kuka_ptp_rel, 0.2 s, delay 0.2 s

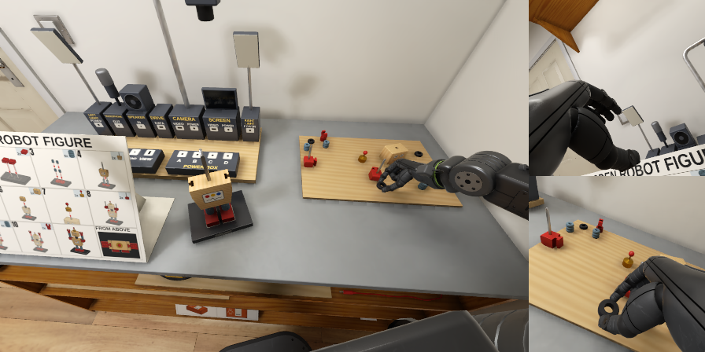R joints 94 104 -109 119 75 -34 46, 423 -417 907, 13 40 -91, 95 -32 0, 11, tips 13 21 105, 13 53 106, 5 36 57, -8 35 51, -18 34 46. L joints 140 110 -115 137 47 -39 55, 460 361 1183, 78 -19 -59, -62 -13 -77, 50, tips 13 -8 104, 17 -71 106, 3 -70 105, -11 -71 102, -23 -72 92. Torso joints 683. Base. Head -12 48. Camera 128 -17 1352, 65 -14 -74, -21 -98 0

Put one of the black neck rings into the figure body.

R: PTP_REL {A1 0.66, A2 -4.47, A3 2.82, A4 4.84, A5 -3.73, A6 -5.01, A7 8.60}
R: GRIP(0.4)
